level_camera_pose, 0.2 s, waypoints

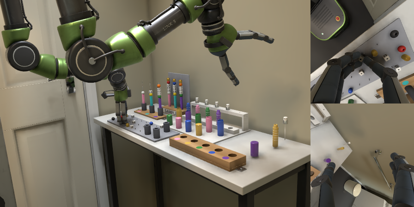R 267 116 927, 77 58 26, 61 -79 -5, 126, tips 0 -75 146, 12 74 147, -12 74 147. L -163 389 1339, 0 100 0, 12 0 99, 3, tips 0 10 146, 12 -12 147, -12 -7 146. Base. Camera 416, -2 24 97, 100 7 0
R567529482577558526561421495126t500500500i500500500m500500500 L459597585500600500512500599003t500500500i500500500m500500500 B500500500

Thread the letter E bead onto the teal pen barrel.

L459597585500600500512500599000t500497499i500506498m500501500
